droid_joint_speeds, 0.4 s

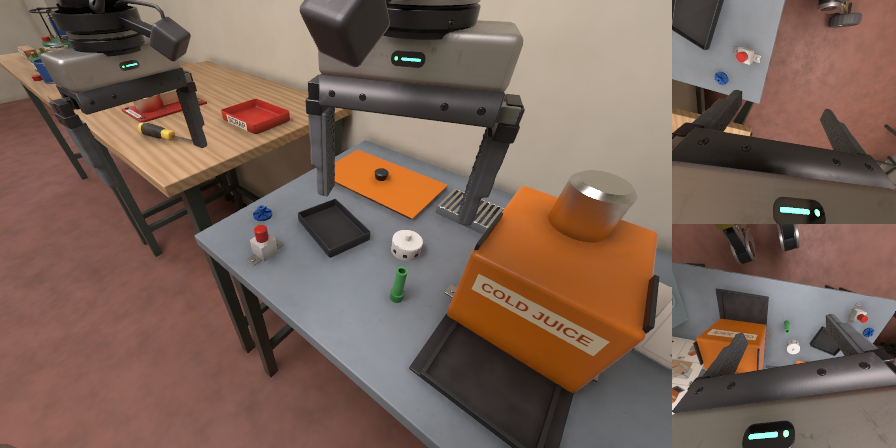R joints 118 6 -84 91 -62 97 -91, 337 53 309, 0 0 -100, 0 100 0, 110. L joints 139 71 -119 107 -70 102 -72, 375 356 271, 0 0 -100, -96 29 0, 110. Torso joints 297. Base. Head 19 41. Camera 120 28 459, 71 25 -66, 33 -94 0

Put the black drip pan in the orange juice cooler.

[0.00, 0.00, 0.00, 0.01, 0.00, 0.00, 0.01, 0.00, 0.00, 0.01, 0.00, 0.01, 0.00, 0.00, 0.00, 0.00, 0.000, 0.204, -0.024, -0.567, 0.00, 0.00]
